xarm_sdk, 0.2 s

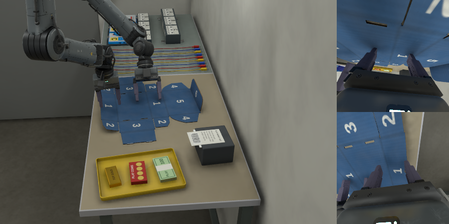R 177 -58 51, 7 0 -100, -100 -5 -7, 61. L 333 8 21, 3 -63 -78, 100 5 0, 84. Base. Camera 254 -1438 913, 9 83 -56, 99 -11 0
right.set_servo_cartesian([176.6, -57.5, 51.0, -176.1, -0.2, -87.0])
right.set_gripper_position(553)
left.set_servo_cartesian([333.4, 8.5, 20.7, 179.8, 39.0, 92.5])
left.set_gripper_position(762)
base.move(0.0, 0.0, 0.0)

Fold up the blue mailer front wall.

right.set_servo_cartesian([184.3, -56.8, 58.0, -174.9, -0.1, -87.5])
right.set_gripper_position(552)
left.set_servo_cartesian([323.3, 9.3, 8.8, 180.1, 38.1, 92.6])
left.set_gripper_position(768)
base.move(0.3, 0.0, 0.0)
